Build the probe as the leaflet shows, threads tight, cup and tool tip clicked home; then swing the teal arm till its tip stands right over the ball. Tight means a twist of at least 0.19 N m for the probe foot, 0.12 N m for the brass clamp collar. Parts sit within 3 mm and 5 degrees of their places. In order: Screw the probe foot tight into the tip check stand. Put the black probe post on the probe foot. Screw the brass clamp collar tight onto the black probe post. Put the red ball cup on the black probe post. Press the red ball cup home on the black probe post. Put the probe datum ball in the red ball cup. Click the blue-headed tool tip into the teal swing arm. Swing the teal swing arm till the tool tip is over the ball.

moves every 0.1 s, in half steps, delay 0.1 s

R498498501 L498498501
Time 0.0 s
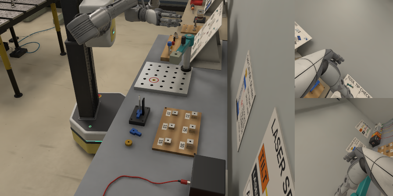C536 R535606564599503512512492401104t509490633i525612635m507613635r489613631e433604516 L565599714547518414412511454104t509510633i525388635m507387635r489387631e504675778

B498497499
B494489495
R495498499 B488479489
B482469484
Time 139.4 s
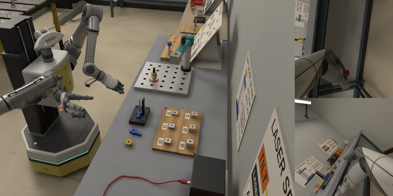C536 R432682490599503490490492401104t509490633i525612635m507613635r489613631e322683466 L459729581544576547424504564004t517463622i519433624m507453571r489455563e418630640

R499452503e500456500 L499454503t499496498e500458500
R497456504e500458500 L499458503t499496498e501460497
R496456502e500460500 L498458501t499496499e501460497
R498458501e500460500 L498456501t499497499i500504498e503460496
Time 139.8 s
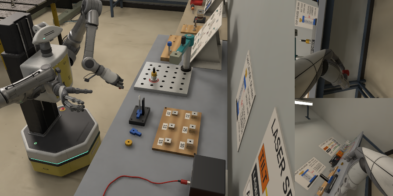C536 R432673490599503490490492401104t509490633i525612635m507613635r489613631e322674466 L459719581544576547424504564004t517463622i519433624m507453571r489455563e418621640

R499456503e500458500 L499454503t499496499e502458499
R499456503e500456500 L499458503t499496499e501460497
R499456503e500458500 L499458503t499496499e503460496
R498454501e500458500 L498456501t499496499e501460497
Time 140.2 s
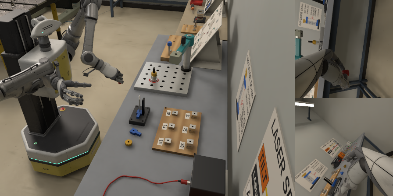C536 R432664490599503490490492401104t509490633i525612635m507613635r489613631e322665466 L459710581544576547424504564004t517463622i518434623m507453571r489455563e418612640

R498454501e500458500 L498456501t499496499e501460497
R499458503e500458500 L498456501t499496499e501460497
R497458504e500458500 L499458503t499496499e503460496
R497454504e500458500 L499456503t499496498e501458497
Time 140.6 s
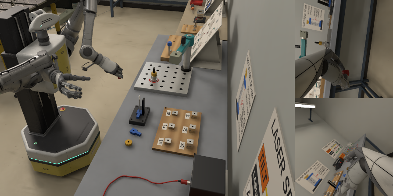C536 R432655490599503490490492401104t509490633i525612635m507613635r489613631e322656466 L459701581544576547424504564004t517463623i518434623m507453571r489455563e418603640

R499454503e500458500 L499456503t499496498e501460497
R499456503e500460500 L498458501t499496499e501462497
R499458503e500462500 L499458503t499496499e501462497
R498458501e500460500 L499458503t499496499e503462496
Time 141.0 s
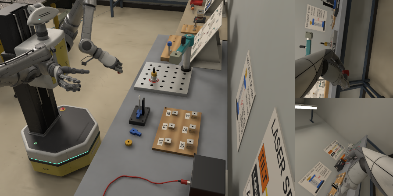C536 R432647490599503490490492401104t509490633i525612635m507613635r489613631e322647466 L459693581544576547424504564004t517463622i518434623m507453571r489455563e418594640

R496456502e500458500 L499456503t499496499e503460496
R497454504e500458500 L496454502t499496499e501458497
R499454503e500458500 L496454502t499496499e501458497
R499456503e500458500 L499456503t499496499e501460497
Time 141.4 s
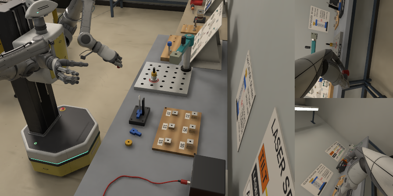C536 R432636490599503490490492401104t509490633i525612635m507613635r489613631e322638466 L459683581544576547424504564004t517463622i518434623m507453571r489455563e418585640

R499456503e500458500 L499456503t499496498e501460497
R499456503e500458500 L499456503t499496498e501460497
R497456504e500458500 L499458503t499496499e503460496
R497456504e500458500 L499458503t499496499e503460496
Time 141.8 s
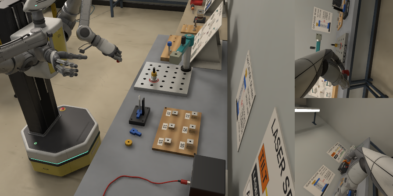C536 R432627490599503490490492401104t509490633i525612635m507613635r489613631e322629466 L459674581544576547424504564004t517463622i518434623m507453571r489455563e418575640

R498456501e500458500 L498456501t499496499e503460496
R498454501e500458500 L498454501t499496499e501460497
R497454504e500458500 L499456503t499496499e501460497
R497456504e500458500 L499456503t499496499e501460497
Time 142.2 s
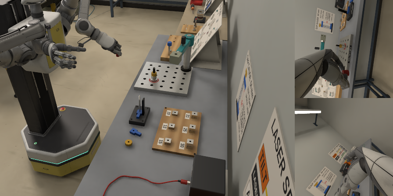C536 R432619490599503490490492401104t509490633i525612635m507613635r489613631e322620466 L459666581544576547424504564004t517463622i518434623m507453571r489455563e418566640

R499456503e500458500 L497456504t499496499e501460497
R499458503e500458500 L496458502t499496499e503462496
R497464504e500460500 L498466501t499496498e505464493
R497472504e502462499 L499472503t499496498e506468490
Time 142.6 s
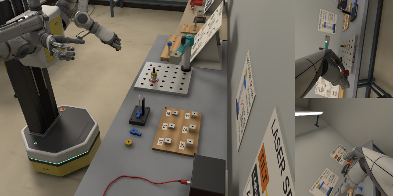C536 R432609490599503490490492401104t509490633i525612635m507613635r489613631e322610466 L459656581544576547424504564004t517463622i518434623m507453571r489455563e418557640

R499478503e500472500 L499478503t499496499e503478494
R499484503e500484500 L499486503t498496499e503488496
L499492503t498496499
Lt498496499
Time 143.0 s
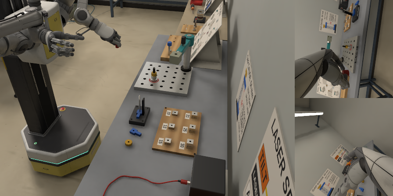C536 R432606490599503490490492401104t509490633i525612635m507613635r489613631e322604466 L459652581544576547424504564004t517464622i518434623m507453571r489455563e419552639

Lt498496499
Lt499496499
R497494504 Lt499496498
Lt499496498
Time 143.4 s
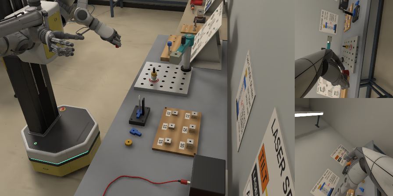C536 R432606490599503490490492401104t509490633i525612635m507613635r489613631e322604466 L459652581544576547424504564004t517464622i518434623m507453571r489455563e419552639

Lt498496499 B505500500
Lt498496499 B516500500
Lt498496499 B530500500
Lt498496499 B541500500
